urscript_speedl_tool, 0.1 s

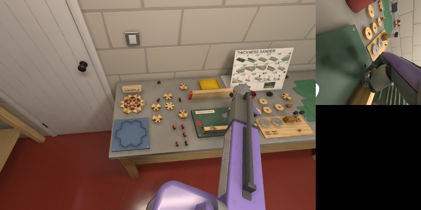R 544 784 462, -10 84 -53, 98 17 8, 3, tips 15 31 122, 15 65 123, 7 32 75, -8 29 69, -16 31 59. Base. Camera 831, 0 80 60, 100 0 0

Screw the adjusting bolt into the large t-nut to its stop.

speedl(in_tool([-0.002, 0.003, -0.008, 1.15, -0.05, -0.73]), a=5)
rq_move(223)
set_thumb([0.000, 0.000, 0.000])
set_index([0.000, 0.010, 0.001])
set_middle([0.000, 0.001, 0.030])
set_ring([0.000, 0.005, 0.017])
set_little([-0.008, 0.005, 0.045])
set_base([0.000, 0.000, 0.00])
